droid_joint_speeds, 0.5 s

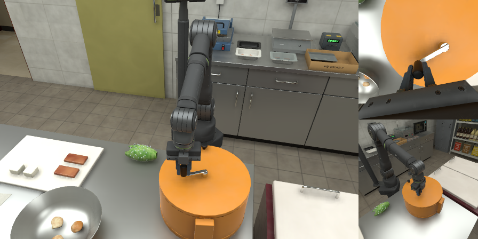R joints 44 18 86 0 75 170, 370 -335 225, 1 0 -100, 56 83 0, 24. Camera 924 -699 951, -68 42 -60, 53 85 0

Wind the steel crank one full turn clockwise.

[0.03, -0.10, 0.12, 0.00, -0.03, -0.03, 0.57]
